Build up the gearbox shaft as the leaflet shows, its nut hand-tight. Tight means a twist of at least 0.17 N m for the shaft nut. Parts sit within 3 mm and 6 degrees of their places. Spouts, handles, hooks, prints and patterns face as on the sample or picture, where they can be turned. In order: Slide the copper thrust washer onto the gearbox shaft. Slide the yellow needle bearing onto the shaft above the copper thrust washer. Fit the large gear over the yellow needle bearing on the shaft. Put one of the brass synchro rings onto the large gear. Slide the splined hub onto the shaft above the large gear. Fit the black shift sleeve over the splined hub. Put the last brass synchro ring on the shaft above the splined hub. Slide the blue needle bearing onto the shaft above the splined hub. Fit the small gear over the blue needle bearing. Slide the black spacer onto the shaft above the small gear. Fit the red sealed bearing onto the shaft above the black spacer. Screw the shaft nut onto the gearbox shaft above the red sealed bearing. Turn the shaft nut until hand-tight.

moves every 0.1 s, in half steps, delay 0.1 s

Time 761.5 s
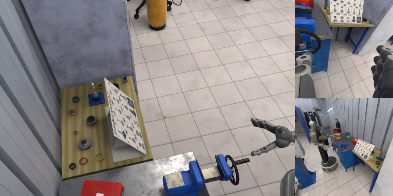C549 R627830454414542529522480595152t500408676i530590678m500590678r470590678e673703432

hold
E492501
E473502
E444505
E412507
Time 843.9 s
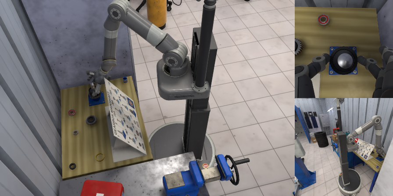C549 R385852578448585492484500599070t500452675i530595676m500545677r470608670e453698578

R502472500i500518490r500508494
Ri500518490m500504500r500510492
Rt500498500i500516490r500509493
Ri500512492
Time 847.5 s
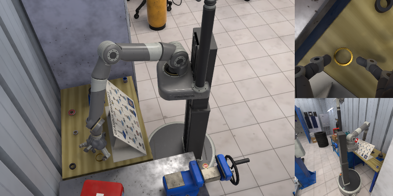C549 R404872458490599487421500561061t500457669i530625657m500541671r470624657e439722516

hold
hold
hold
R500516500t500504495m500496493
R500530500t500505492
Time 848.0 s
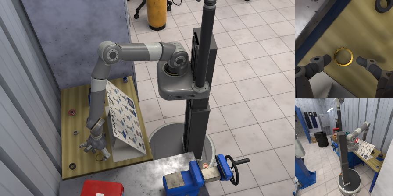C549 R404872458489599486421500561061t500457669i530625657m500541671r470624657e439723516

R500530500m500496493
R500518500t500502495m500496495
R500508500t500501497m500496496
Rm500496497
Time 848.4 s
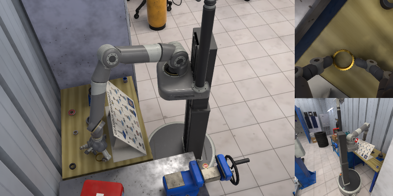C549 R404878458490599487421500561049t500462660i530625657m500535662r470624657e438727514

Rt500501498m500496499
Rt500502499m500495500
R502498502t500503499m500499500
R500496500t500501502i500499501m500497499
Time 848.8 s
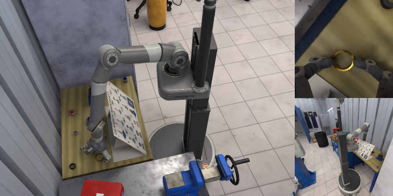C549 R404878458489599487421500561046t500462658i530625657m500532661r470624657e438726514

R500496500t500505500i500495505m500492496r500495504
R500496500t500508499i500493506m500486494r500493506
R500494500t500509497i500493506m500485494r500492506
R500492500t500510496i500492506r500492506
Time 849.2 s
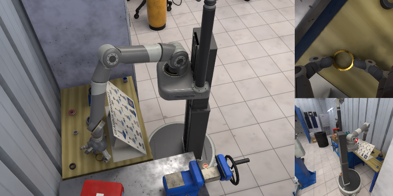C549 R404877458489599487421500561046t500463660i530620661m500531660r470620661e439726514

Ri500492506r500492506
Ri500492506r500492505
Ri500492505m500486495r500492505
Ri500492505r500492505
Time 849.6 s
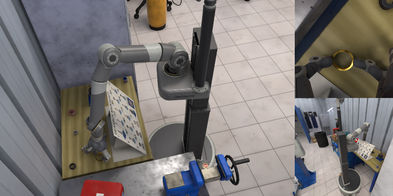C549 R404876458489599487421500561046t500462660i530611668m500531660r470611667e439725514

R500496500i500492505r500492505
R500482500i500492505r500492505
R499464504r500492505
R493442521500508498500r500491504
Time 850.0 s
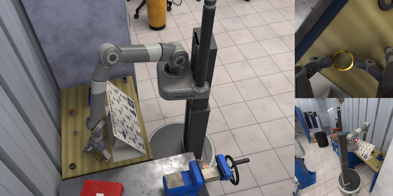C549 R404873458489599487421500561046t500463660i530602674m500531660r470603672e440722516

R490426540500516498500
R482422559500522500500
R480426574502528498500e518438556
R478432582502532498500e517444562
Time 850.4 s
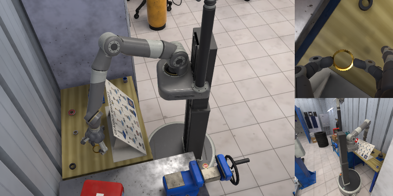C549 R401858468488599488430500571046t500463660i530600675m500531660r470595676e444708525

R476438586502534498500
R479444592502534498500
R481450594502534498500
R482456596502536498500
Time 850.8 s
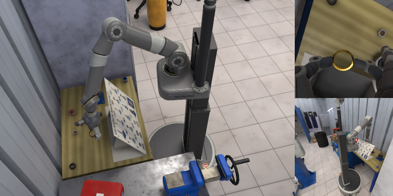C549 R396845488486599492450500587046t500463660i530600675m500531660r470595676e449697537

R482460598502536498500
R484464599500536498500e523470549
R485466601500538500500e523472549
R485468603502538500500e524476543
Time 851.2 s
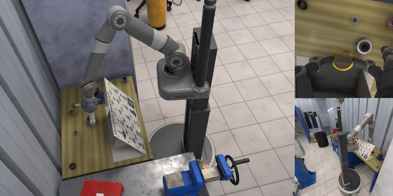C549 R393836510486599496477501597046t500463660i530600675m500531660r470595676e455690548

R485470601502536500500
R484474599500536500500
R484478599500538502500
R486482601500538502500
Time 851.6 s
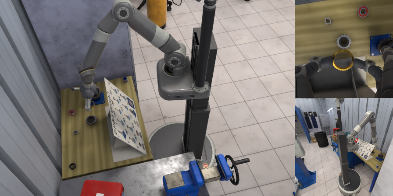C549 R389830532485599500505501600046t500463660i530600675m500531660r470595676e460685555

R486482601502536502500
R488486599502536502500e508496529
R490492598500538500500
R492500600500538500500
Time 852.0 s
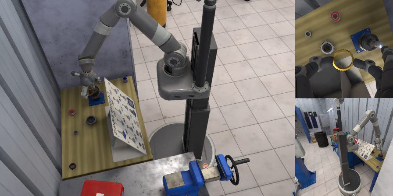C549 R386826554484599505533500594046t500463660i530600675m500531660r470595676e462684562

R494504594502536502500
R496512581502530502500
R498522567502524500500t500510495m500487496r500500501
R498534545502518500500
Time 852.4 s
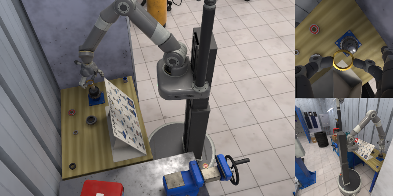C549 R385828574486599509556500583046t500463660i530600675m500531660r470595676e460687566

R499546522
R501560504500502502500
R500572500e462542502
R500572500m500485494r500499500e462542502
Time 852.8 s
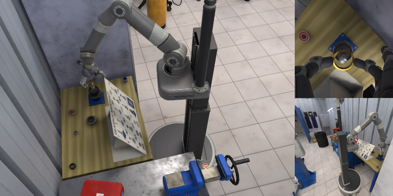C549 R385840578486599510561500579046t500464659i530600675m500533661r470595676e453694567

R500558500e469536498
R502530500e483520496
R502508498e495506497
Re500500498
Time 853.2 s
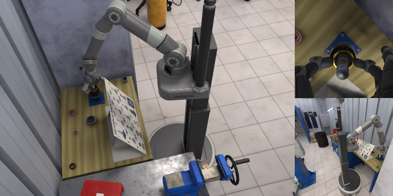C549 R385850579486599510561500579046t500464659i530600675m500533661r470594677e449699567

hold
R500500500502500500500
R500502500505502495500
R500504498507502493500
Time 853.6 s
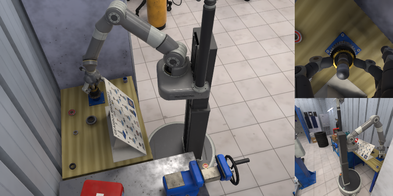C549 R385850578487598511561499579046t500464659i530600675m500533661r470594676e448700565

R498510498509502493500
R498512498507502493500
R497510496
R497504496500500502500
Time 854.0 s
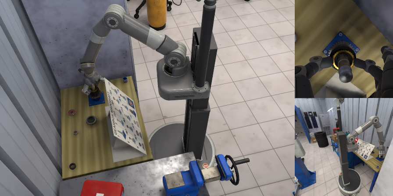C549 R385852578492598517562492578046t500464659i530600675m500533661r470594676e445702561

R502504500495498505500
R502502502491498507500
hold
hold
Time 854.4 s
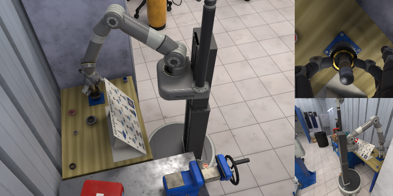C549 R385853578488599513562497579046t500464659i530600675m500533661r470594676e446702564

R502500500
hold
hold
hold
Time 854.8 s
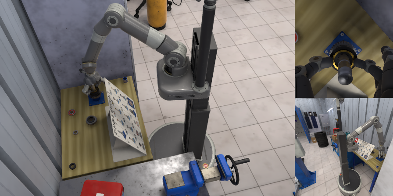C549 R385853578488599513562497579046t500464659i530600675m500533661r470594676e446702564

R498498500
hold
hold
hold
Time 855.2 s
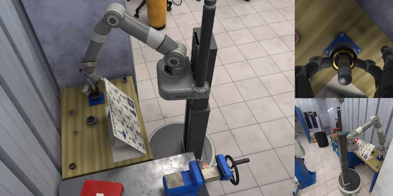C549 R385853578488599513562497579046t500464659i530600675m500533661r470594676e446702564

Rt500505498m500492497
R500496498t500500499m500499500
R500492500t500498503m500502500
R500484500t500497505m500503500
R500466500i500502499m500504500r500502499
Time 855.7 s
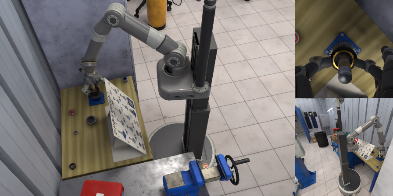C549 R385851578488598513562497579048t500462661i530600675m500534661r470594676e447700564

R502448498500502502500t500500499i500513492m500503502r500515492
R506424499505508507500t500501498i500514491r500517491
R515410506510514511500i500514491m500501501r500517490e555434460
R534420525512518512500i500512491r500516489e559436459
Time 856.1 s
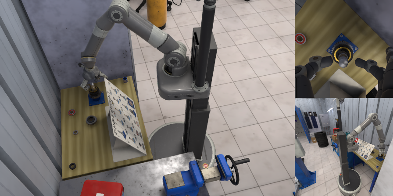C549 R386836578484597517566498575052t500462661i530612667m500537663r470610668e456689559

R556448550512522514500i500511491r500514490e551450460
R568482567510524511500i500506495r500511492
R571508572509522507500i500505496r500506495e507490465
R571528572507520505500i500505496m500499500e486510460
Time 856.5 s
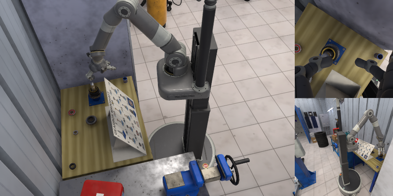C549 R400830592479594527578499563051t500462660i530621661m500537663r470624658e463682552

R570540567507520505500i500504496e472522460
R572550562509524505500r500502498e458536464
R569556557509524505500r500503497e451548467
R565562547509524505500e445558468
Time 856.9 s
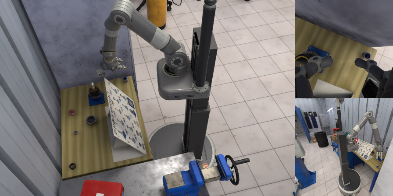C549 R416840606481592534587500549051t500462660i530624657m500536663r470622659e456689546

R563564541513522504500e441566472
R558562536515518506500e442570476
R554560535515516506500
R551560533515514506500e448580487
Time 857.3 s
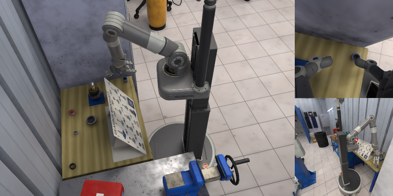C549 R428854615483587546594500535051t500462660i530624657m500536663r470622659e443704542

R547560530515510506500e450584493
R533556521513506504500e460576502
R520548511508504503500e471558510
R510528503e485532508
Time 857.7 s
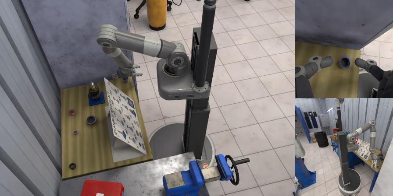C549 R436866620483582554595500530051t500462660i530624657m500536663r470622659e435719543

R504510499e496510503
hold
hold
R500516500t500504497m500496497r500502498
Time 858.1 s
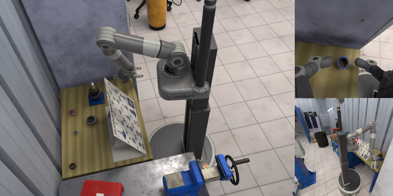C549 R436867620483582555595500530051t500462660i530624657m500536663r470622659e434720543

R500534498t500505497
R500536498m500496498
R498526500t500503499m500496499r500503497
R500516500m500495500
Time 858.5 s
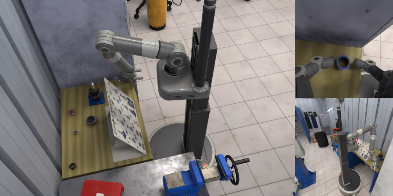C549 R436874620483582555595500530042t500466657i530624657m500532660r470621660e432727544

Rm500495500
R500502500t500506501m500495500
Rm500495500
Rm500495500
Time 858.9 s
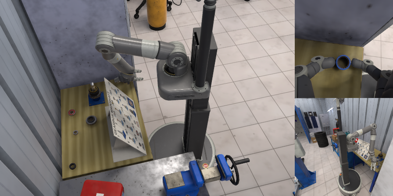C549 R436875620483582555595500530032t500470658i530624657m500526660r470621661e431728544

Rt500504500m500495500
Rt500499499m500498499
Rt500502498i500495504m500495497r500501499
Rt500504497i500493506m500491495r500497503
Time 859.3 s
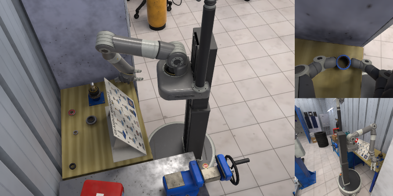C549 R436875620483582555595500530030t500471658i530624657m500524660r470621661e431728545

Ri500493506r500493505
R500496500t500506498i500492506m500491497r500492506
R500484500t500506498i500492506r500492506
R497466496500498500500i500492506r500492505
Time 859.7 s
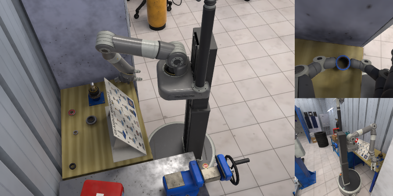C549 R436873620483582555595500530028t500472658i530614665m500523659r470613667e432727544

R489448481500490500500i500492505m500491497r500493505
R481436466500480498500i500492505r500496502
R474442457498470498500i500492505r500496502
R469454452498466500500i500492505r500499501e528448484
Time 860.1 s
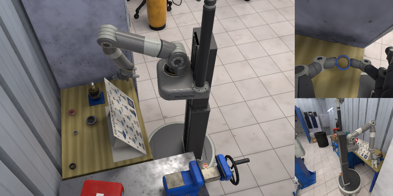C549 R432861613476582551590500543028t500472658i530605671m500523660r470605672e438713541

R465462453498464500500i500492504r500496502
R463466453500462500500
R464468459500464500500r500502499
R462468463498464500500i500496501
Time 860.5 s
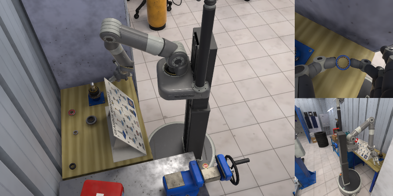C549 R424853603463583542575500566028t500472658i530597675m500523660r470598676e443704539

R461466465498464500500
R461466469500464500500
R459466472500464500500e526466514
R457466472500462500500e527468518
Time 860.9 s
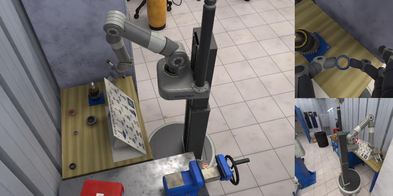C549 R415846595453583530554499584028t500472658i530594676m500523660r470606672e449695541

R458468474500462502500e526470523
R458468476501464504500e524474527
R454468476499464504500e525474531
R452466477498464502500
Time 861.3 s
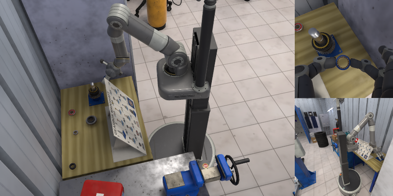C549 R405839589445582516528500596028t500472658i530594676m500523660r470606672e455689546

R452466477500464502500
R452466477500466502500
R454468476498468500500
R456472476498470498500
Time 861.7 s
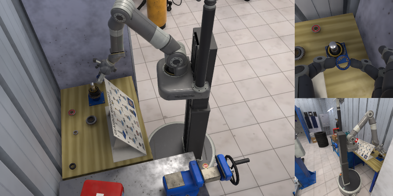C549 R395832584442581502502500600028t500472658i530594676m500523660r470606671e460685553

R456476478500472498500e509492521
R458482478500474500500e502498514
R467496481500478500500e492508513
R476510485500484498500e485514510
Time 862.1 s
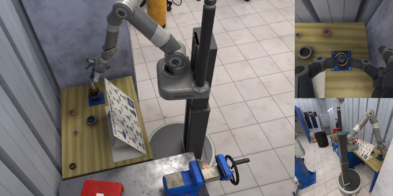C549 R386828579443582491483499598028t500472658i530594676m500523660r470606671e461684556

R487510492498492498500e489512506
hold
hold
hold
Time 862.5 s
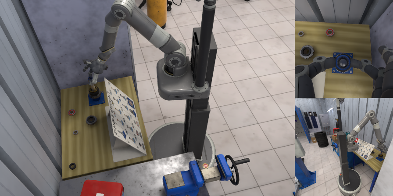C549 R384829578444582488479500598028t500472658i530594676m500523660r470606671e460686557

hold
hold
R500520500
R500540502
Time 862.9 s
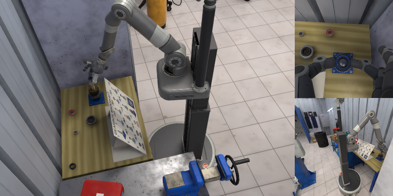C549 R384831578444582488479500598028t500472658i530594676m500523660r470606671e458687557

R498550502
R498550500
R502540500
R502528500
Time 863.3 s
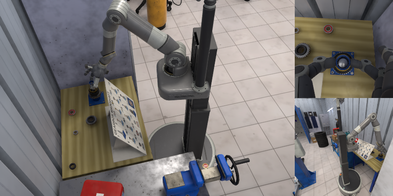C549 R384841578444582488479501598028t500472658i530594676m500523660r470606671e451694558

R500532500
R500540500e471534494
R500536500
R500524500
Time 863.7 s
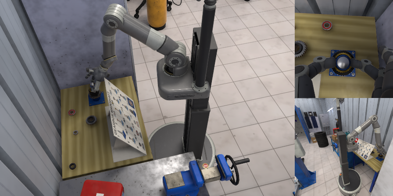C549 R384849578444582488479501598028t500472658i530594676m500523660r470606671e446701558

R500510500
R500502500
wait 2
Rt500503499m500495499r500501499
R500498500t500500501m500499500r500501500
R500492500t500498500m500501500
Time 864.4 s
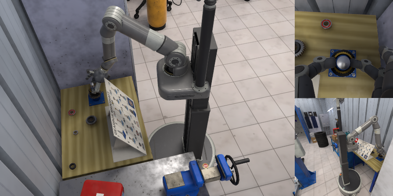C549 R384850578444582488479500598028t500472658i530594676m500523660r470605672e445702558

R500484500500498500500t500497500m500503500
R498468498t500496499m500504499r500501499
R495456495500494500500t500492501i500509496m500509500r500505497
R489458481500482502500t500490507i500519490m500516511r500512492
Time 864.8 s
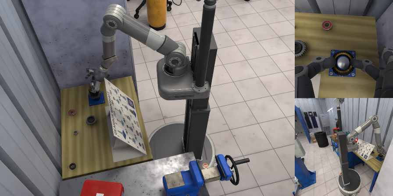C549 R384845578444582487478500598035t500468658i530594676m500526660r470606671e449696559

R481468468500468502500t500480517i500518490m500522518r500513490e513486504
R476480461500462502500t500475516i500516490m500521514r500512491e503498504
R478488457498462500500t500481511i500513491m500517508r500509492e497506505
R483492454498462500500i500510492r500509492
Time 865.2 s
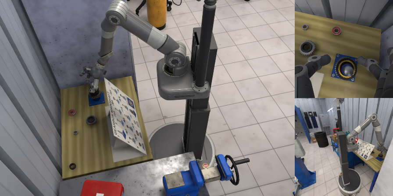C549 R380839570447581475456499590080t500447673i530614665m500550676r470617663e450695559

R485494452500462500500i500508494r500505496
R488498447500462500500r500503497
R494504442500464498500r500505496
R500514441500464498500r500503497
